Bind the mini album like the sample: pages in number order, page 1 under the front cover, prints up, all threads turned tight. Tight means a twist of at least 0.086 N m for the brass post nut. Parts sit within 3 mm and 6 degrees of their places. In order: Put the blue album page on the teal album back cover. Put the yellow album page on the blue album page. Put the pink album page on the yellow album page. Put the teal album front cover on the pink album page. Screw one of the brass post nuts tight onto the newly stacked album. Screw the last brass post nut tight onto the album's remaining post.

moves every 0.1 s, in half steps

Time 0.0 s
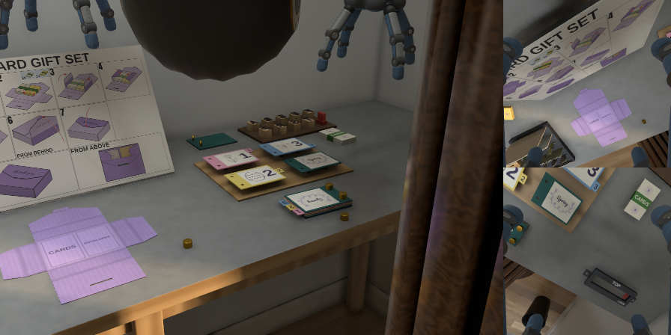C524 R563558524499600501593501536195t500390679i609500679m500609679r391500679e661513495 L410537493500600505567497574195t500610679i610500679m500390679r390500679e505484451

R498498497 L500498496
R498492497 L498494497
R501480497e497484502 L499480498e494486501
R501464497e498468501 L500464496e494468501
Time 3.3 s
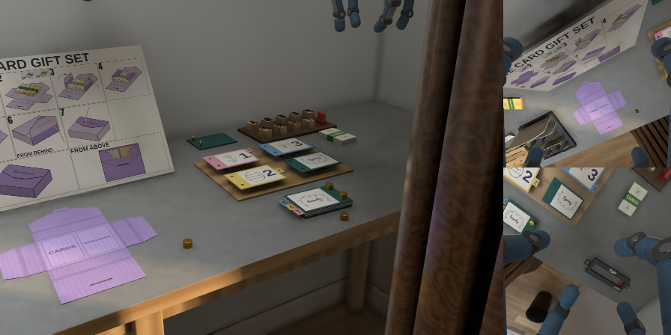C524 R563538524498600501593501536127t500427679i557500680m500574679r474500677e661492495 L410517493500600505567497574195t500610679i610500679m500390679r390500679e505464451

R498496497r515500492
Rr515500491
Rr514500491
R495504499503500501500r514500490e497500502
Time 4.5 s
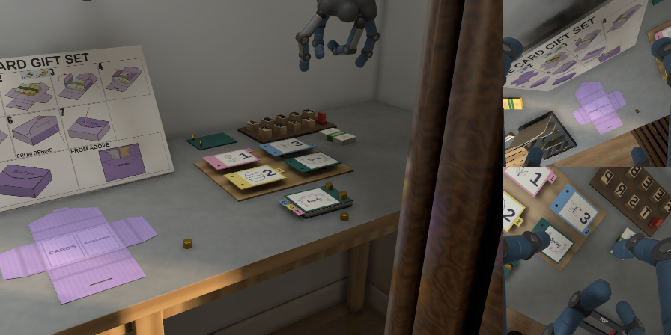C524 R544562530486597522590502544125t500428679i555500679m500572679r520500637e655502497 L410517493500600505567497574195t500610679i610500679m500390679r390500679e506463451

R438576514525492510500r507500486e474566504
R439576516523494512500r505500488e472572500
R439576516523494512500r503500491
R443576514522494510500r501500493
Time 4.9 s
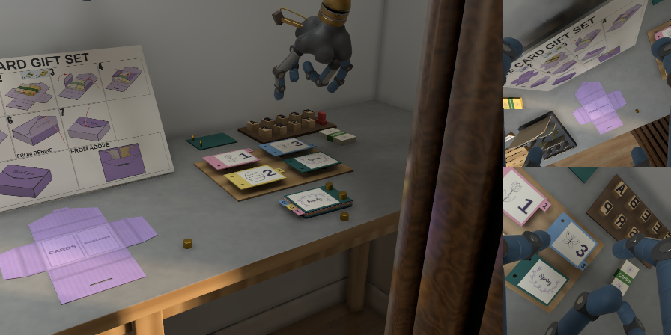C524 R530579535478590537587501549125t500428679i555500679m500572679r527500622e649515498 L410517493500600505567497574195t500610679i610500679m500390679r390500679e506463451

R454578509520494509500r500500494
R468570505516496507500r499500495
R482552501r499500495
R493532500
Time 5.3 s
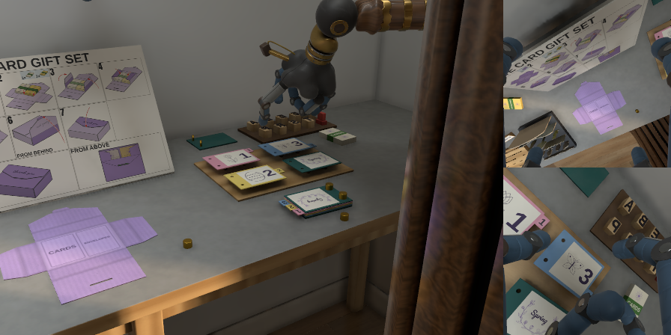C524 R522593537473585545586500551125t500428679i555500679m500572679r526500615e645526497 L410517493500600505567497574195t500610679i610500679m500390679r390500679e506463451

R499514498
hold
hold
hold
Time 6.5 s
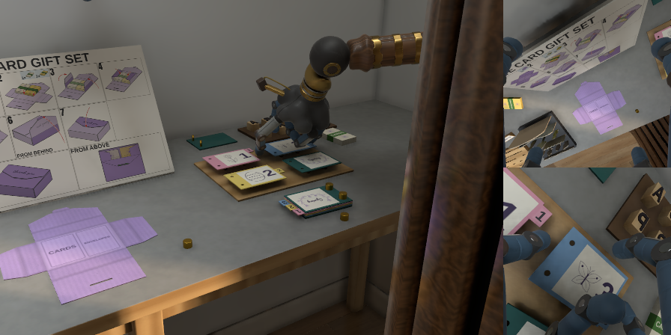C524 R521612539474585546587500550125t500428679i555500679m500572679r526500613e642536494 L410517493500600505567497574195t500610679i610500679m500390679r390500679e506463451

hold
hold
Rt500510500m500490500
hold
hold
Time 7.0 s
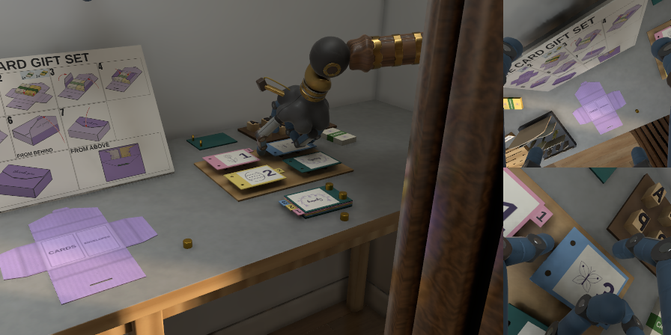C524 R521612538474585546587500550111t500435679i555500679m500566679r526500613e642536494 L410517493500600505567497574195t500610679i610500679m500390679r390500679e506463451

hold
Rt500502500m500497500
Rt500503500m500495499
Rt500504499m500494499
Rt500505499m500493499
Rt500506499m500492499
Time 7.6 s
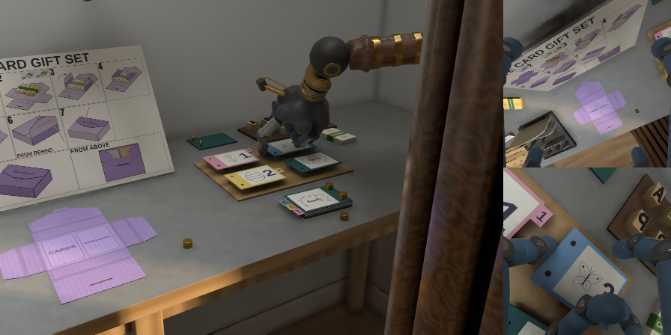C524 R521612538474585546587500550106t500437679i555500679m500563679r526500613e642536494 L410517493500600505567497574195t500610679i610500679m500390679r390500679e506463451

hold
hold
R499484498
R499470498
R501456497
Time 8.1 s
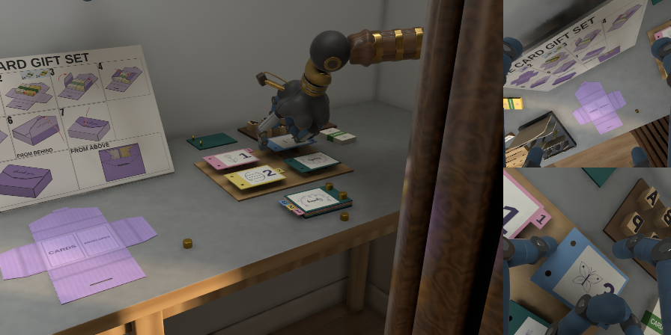C524 R521608538473585546587500550106t500438679i555500679m500563679r526500613e642534494 L410517493500600505567497574195t500610679i610500679m500390679r390500679e506463451

R501448497e501480509
R499454498e498484508
R498468497
R498482497
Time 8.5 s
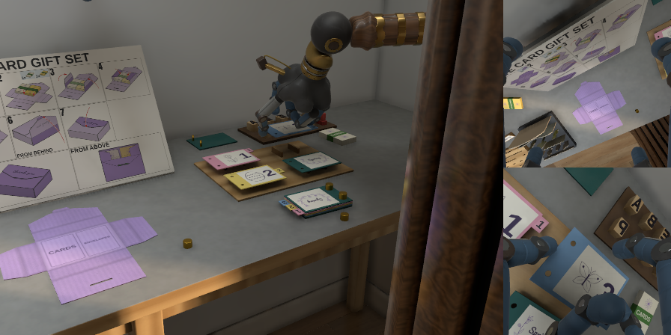C524 R521599538474585546587500550106t500438679i555500679m500563679r526500613e643530496 L410517493500600505567497574195t500610679i610500679m500390679r390500679e506463451

hold
hold
R482500497
R461500498500498500500
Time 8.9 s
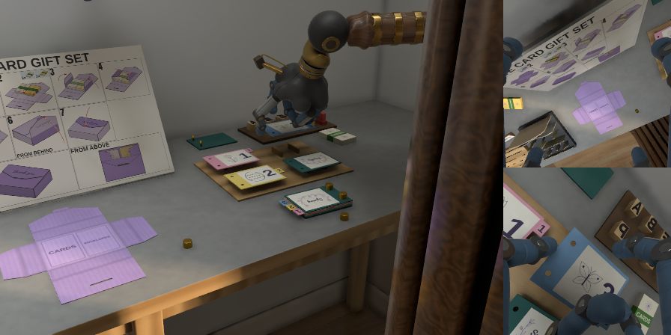C524 R518600538473585546587500550106t500438679i555500679m500563679r526500613e641530497 L410517493500600505567497574195t500610679i610500679m500390679r390500679e506463451

R434500500
R414500505500498500500
R405502513
R406502522500498500500
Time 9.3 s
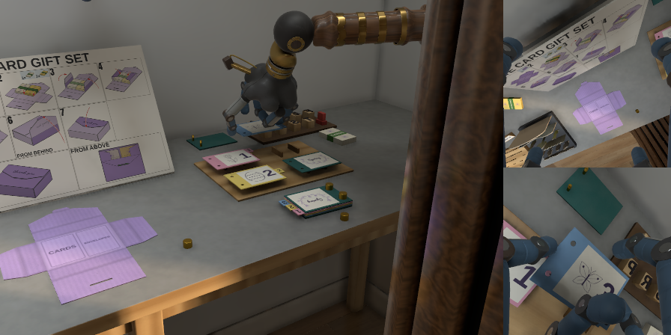C524 R500600541473585545586500551106t500438679i555500679m500563679r526500613e625531502 L409517493500600505567497574195t500610679i610500679m500390679r390500679e506464451

R409502532502496499500
R414500543503496501500
R421500555
R431506563501498502500
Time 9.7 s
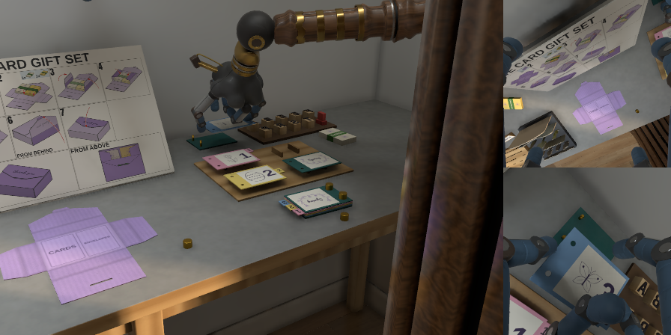C524 R481601551473585545585499553106t500438679i555500679m500563679r526500613e605529506 L410517493500600505567497574195t500610679i610500679m500390679r390500679e506463451

R450530552
R470550535501498502500
R489550516
R499534505
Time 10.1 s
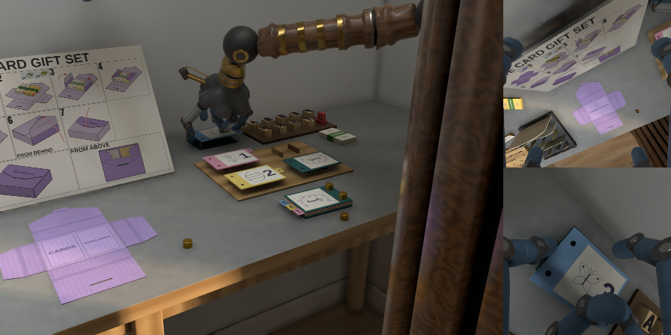C524 R475611558472585544584500554106t500438679i555500679m500563679r526500613e595531505 L409517493500600505567497574195t500610679i610500679m500390679r390500679e506463451

R501518497
hold
hold
hold
hold
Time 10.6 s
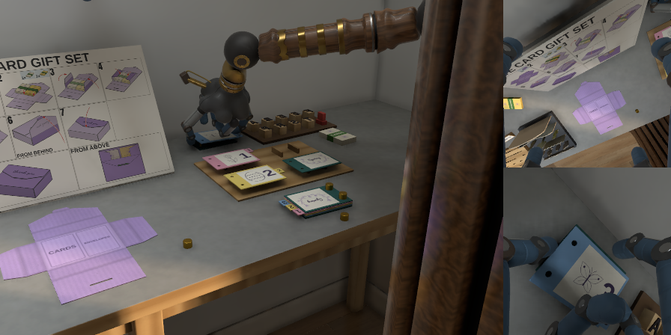C524 R475613558472585544584500554105t500438679i555500679m500563679r526500613e595532504 L409517493500600505567497574195t500610679i610500679m500390679r390500679e506463451

hold
R502498499
hold
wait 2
R498492501
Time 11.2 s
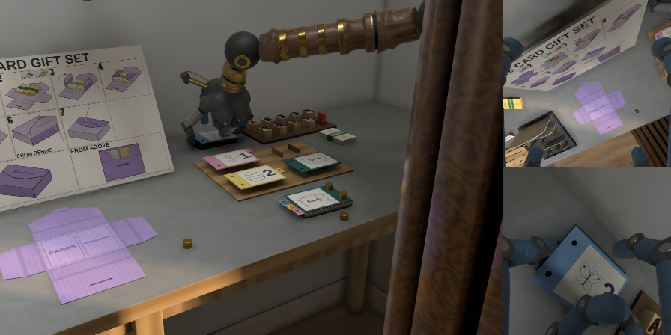C524 R475613558472585545584500554105t500438679i555500679m500563679r526500613e595532504 L410517493500600505567497574195t500610679i610500679m500390679r390500679e506463451

R495490503500502500500
R493492504
R491496505
hold
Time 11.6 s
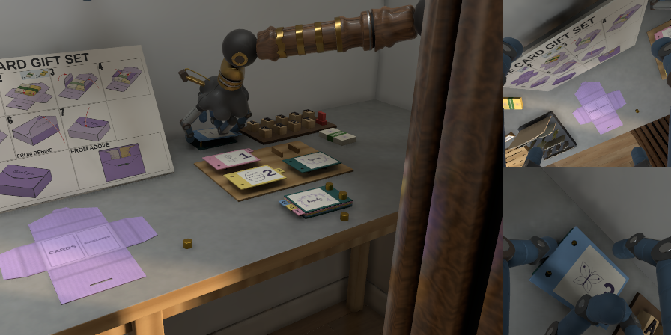C524 R474612560472585545585500553105t500438679i555500679m500563679r526500613e594531505 L410517493500600505567497574195t500610679i610500679m500390679r390500679e506463451

hold
hold
R502498499
R502500499502502499500
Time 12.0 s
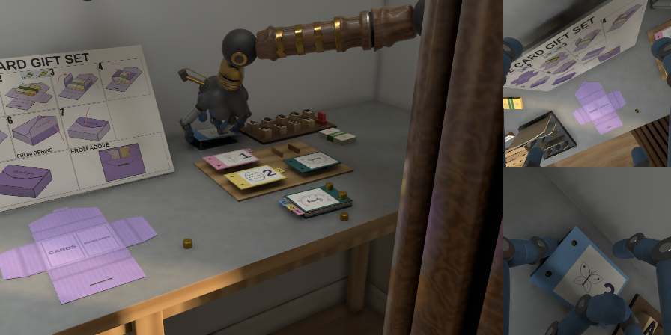C524 R474612560472585545585500553105t500438679i555500679m500563679r526500613e593531505 L410517493500600505567497574195t500610679i610500679m500390679r390500679e506463451

R502504499
R501506497
R499506498
R499506498
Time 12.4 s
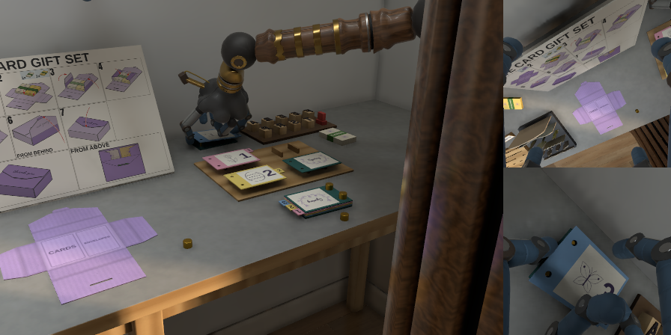C524 R474614560473585545585499552105t500438679i555500679m500562679r526500613e593532504 L410517493500600505567497574195t500610679i610500679m500390679r390500679e506463451

R501504497
R500502496
hold
hold
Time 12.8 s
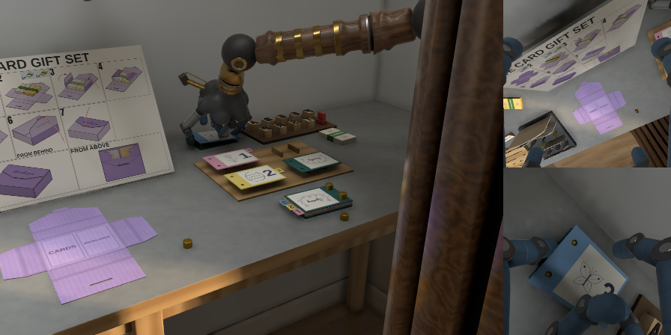C524 R474614560473585546585499552104t500439679i555500679m500562679r526500613e593532504 L410517493500600505567497574195t500610679i610500679m500390679r390500679e506463451

Rt500484500m500517501
Rt500475499
Rt500474498m499517500
Rt500491499m497518499
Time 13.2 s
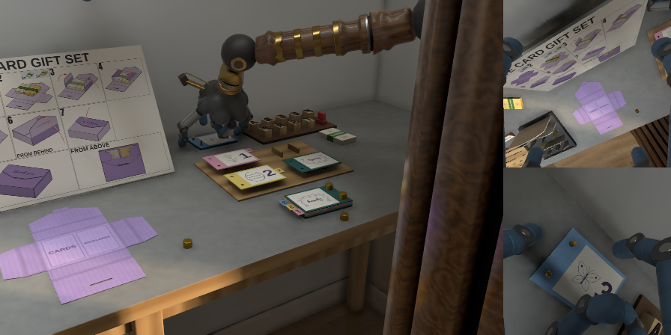C524 R474614560473585546585499552144t500414678i555500679m501577680r526500613e593532504 L409517493500600505567497574195t500610679i610500679m500390679r390500679e506463451

Rt500508501m496518498
Rt500514502m496518498
Rt500511501m497517497
Rt500511500m499511498
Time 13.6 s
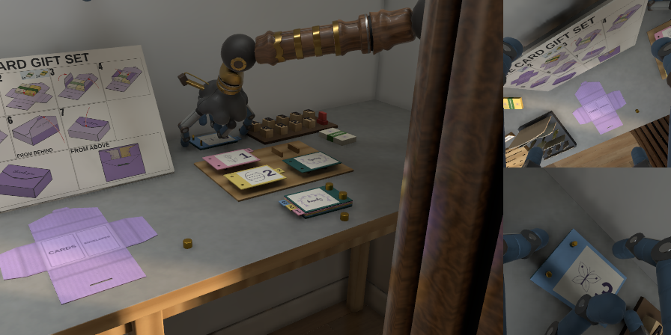C524 R474614560473585545585500552151t500426679i555500679m497596678r526500613e593532504 L409517493500600505567497574195t500610679i610500679m500390679r390500679e506463451

Rt500512499m502503499
R502500499500500500500t500512499m505491501
Rt500507499m505488501
Rt500499500
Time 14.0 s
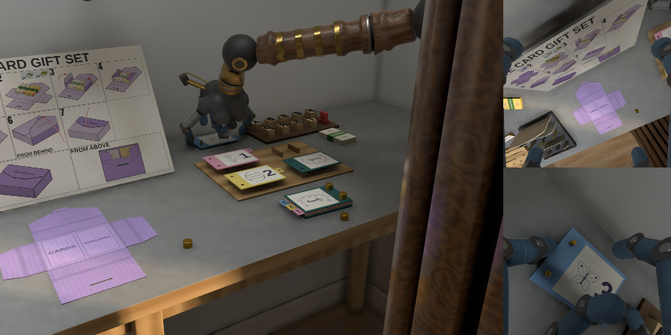C524 R474614560472585545585500552132t500437678i555500679m502589678r526500613e593533504 L410517493500600505567497574195t500610679i610500679m500390679r390500679e506463451

R499494498t500490500
R499478498t500482500e496498500
R499458494t500488500
R506436482t500499500
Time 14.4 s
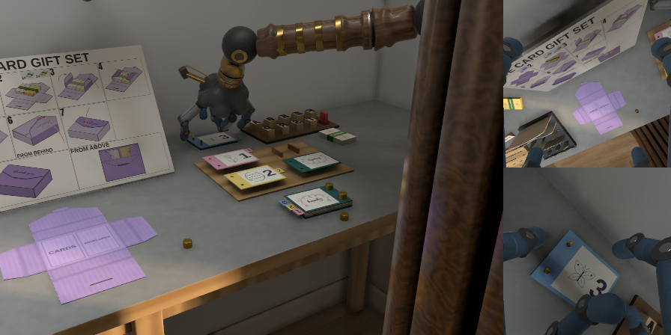C524 R474608560472585545585500552145t500422678i555500679m503586678r526500613e594531505 L409517493500600505567497574195t500610679i610500679m500390679r390500679e506463451

R513424464t500505501
R524444436499500498500
R532472415496502498500t500502500
R534492402t500501500
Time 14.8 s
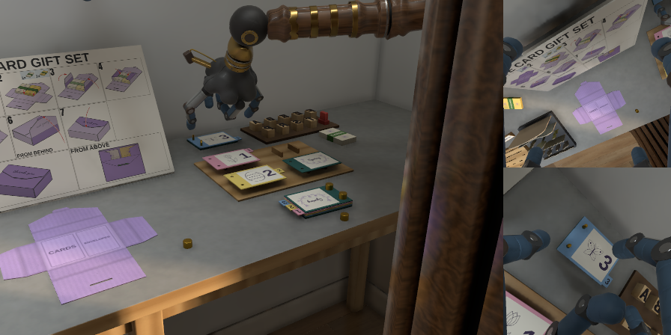C524 R480598546473585545586500552139t500427679i555500679m503586678r526500613e602528506 L410517493500600505567497574195t500610679i610500679m500390679r390500679e506463451

R536500398496502498500
R538502400e529522490
R538500400496502498500e525524487
R536500398495502496500e521522488
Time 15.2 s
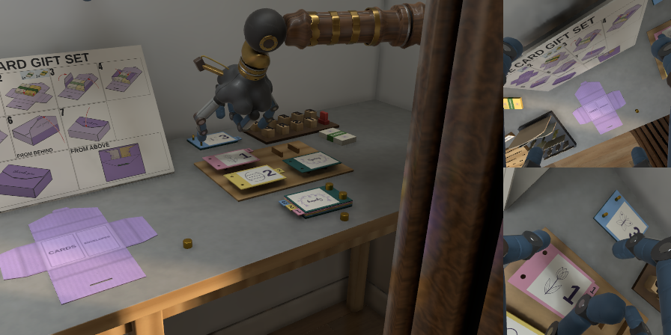C524 R489598524474586543586500551139t500428679i555500679m503586678r526500613e610532504 L410517493500600505567497574195t500610679i610500679m500390679r390500679e506463451

R538500400
R539502399
R538504400496502498500
R534514407495502496500
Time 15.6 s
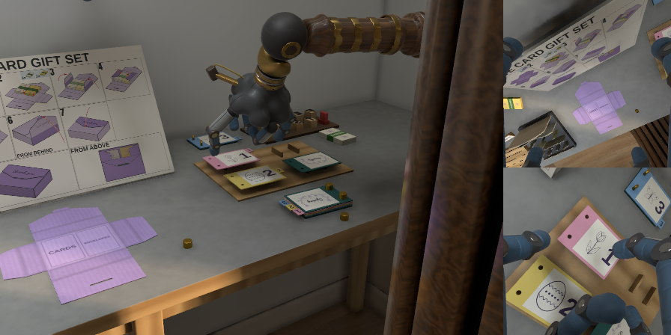C524 R498599503475587542586500550139t500428679i555500679m503586678r526500613e615536501 L410517493500600505567497574195t500610679i610500679m500390679r390500679e506463451

R530526419
R519536446
R508536474e502526487
R501520490
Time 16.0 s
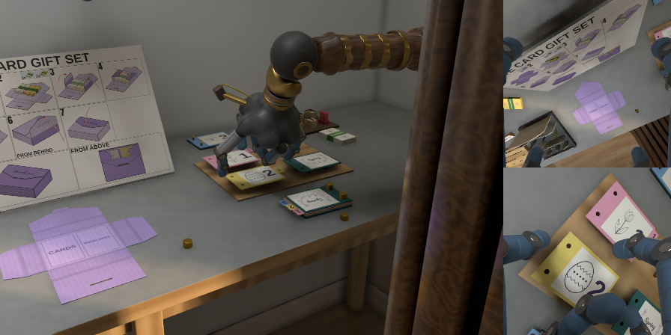C524 R501606494476588542587500550139t500428679i555500679m503586678r526500613e616541499 L410517493500600505567497574195t500610679i610500679m500390679r390500679e506463451

R500506496
hold
hold
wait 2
R500512496
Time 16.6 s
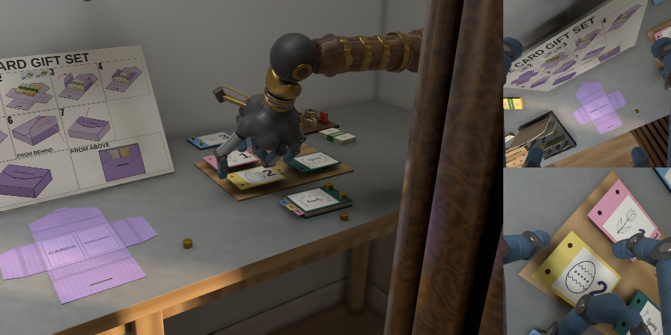C524 R501606494476588541587500550139t500428679i555500679m503586678r526500613e616542498 L410517493500600505567497574195t500610679i610500679m500390679r390500679e506464451

R500524496
R500524496
R500518496
hold
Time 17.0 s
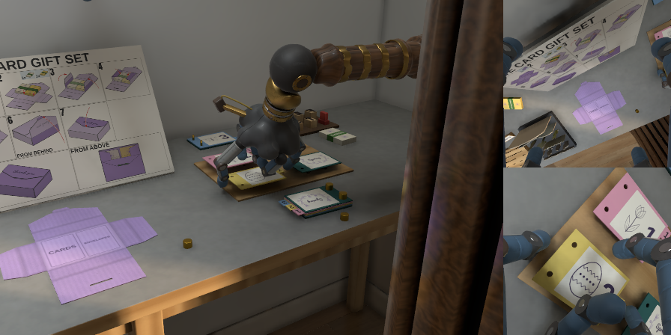C524 R501611494477588541587500550139t500428679i555500679m503586678r526500613e616544497 L410517493500600505567497574195t500610679i610500679m500390679r390500679e506464451

R501502497
hold
hold
Rt500513500m499493500
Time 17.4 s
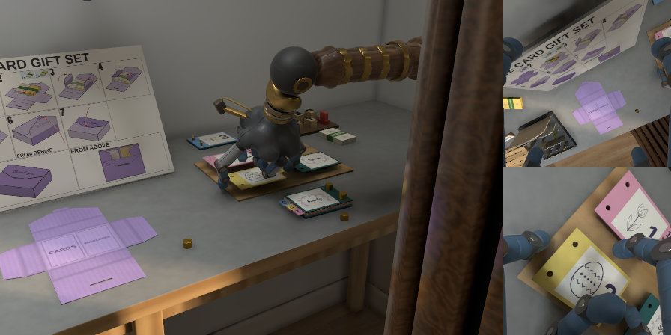C524 R502612494476588541587500550138t500428679i555500679m503586678r526500613e616544497 L410517493500600505567497574195t500610679i610500679m500390679r390500679e506464451

Rm498493500
hold
Rm498498501
Rt500502500
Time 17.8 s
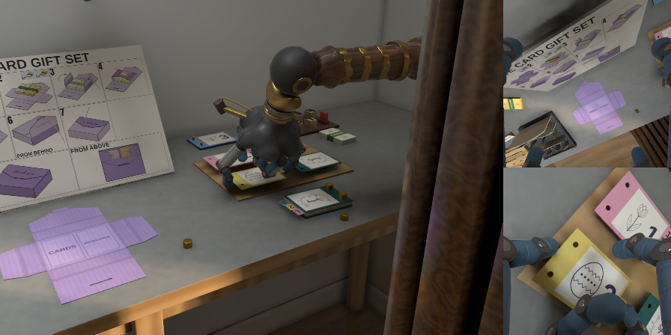C524 R502612494476588541587500550122t500439679i555500679m501581679r526500613e616544497 L410517493500600505567497574195t500610679i610500679m500390679r390500679e506464451

Rt500503499m498497501
Rt500504499m498496501
Rm498495501
Rm499494500
Rm500493500
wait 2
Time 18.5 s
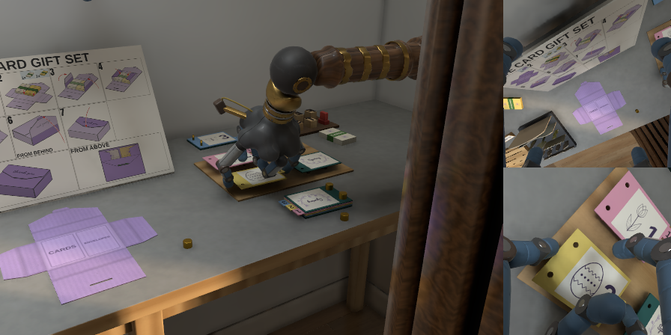C524 R501612494477588541587500550120t500440679i555500679m499580679r526500613e616544497 L410517493500600505567497574195t500610679i610500679m500390679r390500679e506464451

hold
hold
hold
R498500497
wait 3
R499486498
R499470498
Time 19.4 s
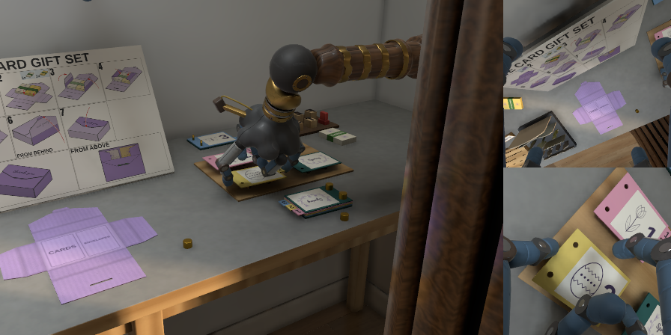C524 R501610494476588541587500550120t500440679i555500679m499580679r526500613e616543497 L410517493500600505567497574195t500610679i610500679m500390679r390500679e506464451

R501456497
R501450497
R498456497
R499468498
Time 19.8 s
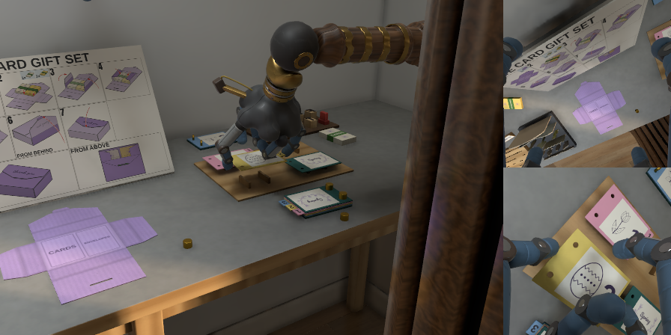C524 R501601493476588541587500550120t500440679i555500679m499580679r526500613e616539500 L410517493500600505567497574195t500610679i610500679m500390679r390500679e506464451

R499484498
hold
hold
hold
R492498517e497502499
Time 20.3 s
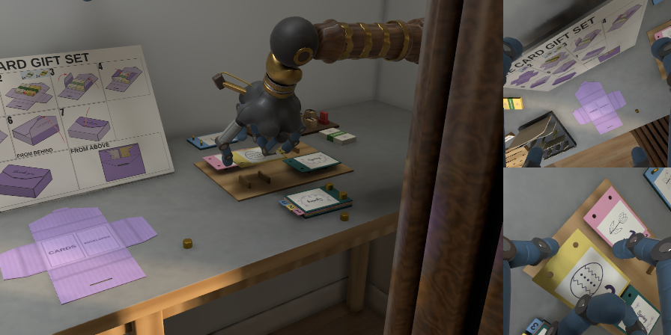C524 R501600494476588541587500550120t500440679i555500679m499580679r526500613e615539500 L410517493500600505567497574195t500610679i610500679m500390679r390500679e506464451

R482498539
R473500563
R464500580500498500500
R460500592
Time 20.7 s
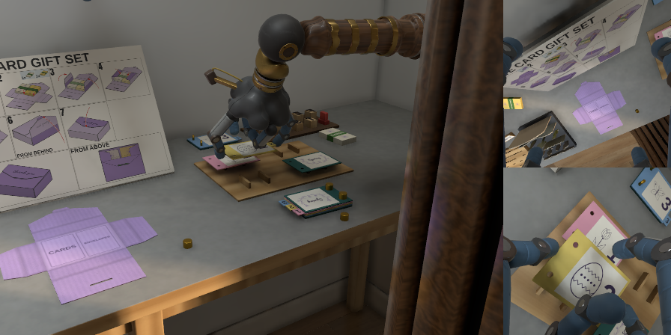C524 R496600507477588541586499550120t500440679i555500679m499580679r526500613e613536502 L410517493500600505567497574195t500610679i610500679m500390679r390500679e506464451

R459498598500498500500e478482511
R459498598
R459498595501496502500
R458498596
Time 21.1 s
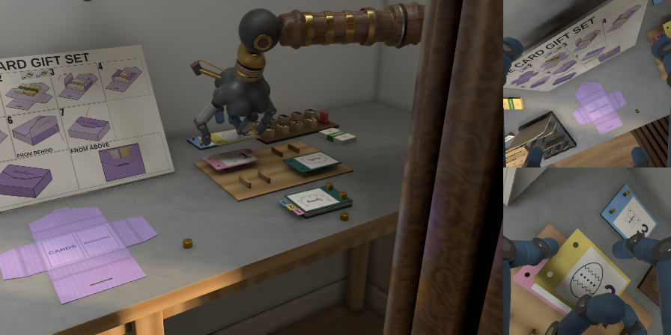C524 R487601528477589540586499552120t500440679i555500679m499580679r526500613e607531505 L410517493500600505567497574195t500610679i610500679m500390679r390500679e506463451

R459498598
R460500597501498502500
R459502595
R464518583
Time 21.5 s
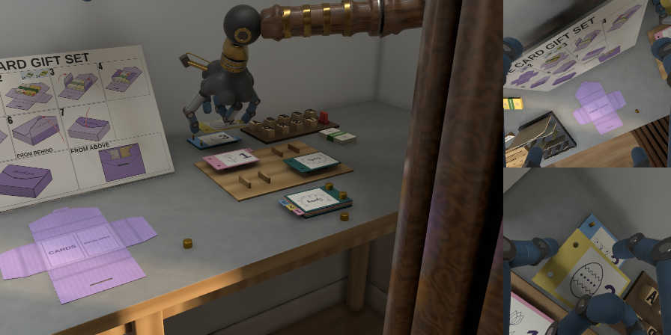C524 R477601550476589539585500553120t500440679i555500679m499580679r526500613e597526507 L410517493500600505567497574195t500610679i610500679m500390679r390500679e506463451

R471536564501498502500
R485542537e468524489
R494536513
R500520500
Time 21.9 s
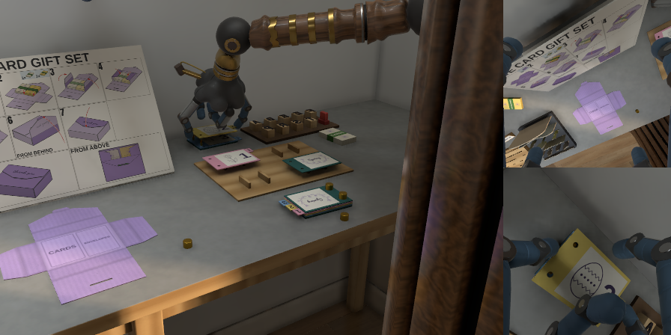C524 R473610560476589539585500553120t500440679i555500679m499580679r526500613e590529505 L409517493500600505567497574195t500610679i610500679m500390679r390500679e506463451

hold
R500498496503500501500
hold
hold
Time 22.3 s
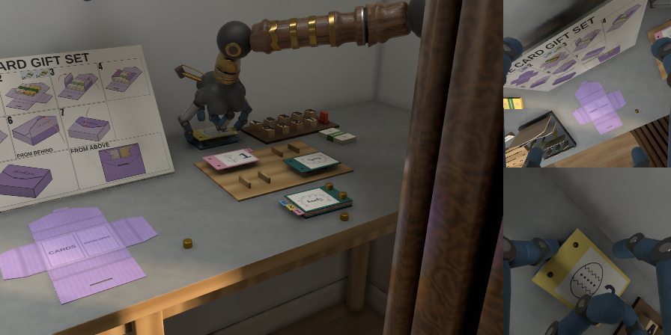C524 R473610560475588540584500554120t500440679i555500679m499580679r526500613e590530505 L410517493500600505567497574195t500610679i610500679m500390679r390500679e506463451

R501502497
R501504497
R501504497
R499506498
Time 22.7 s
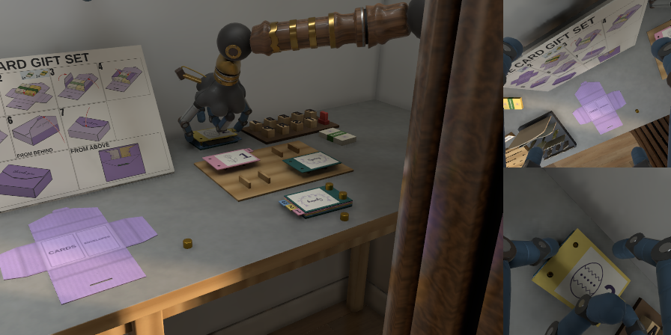C524 R473611560475588540584500554120t500440679i555500679m499580679r526500613e590530505 L410517493500600505567497574195t500610679i610500679m500390679r390500679e506463451

R499508498
R501508497
R501506497
R501504497
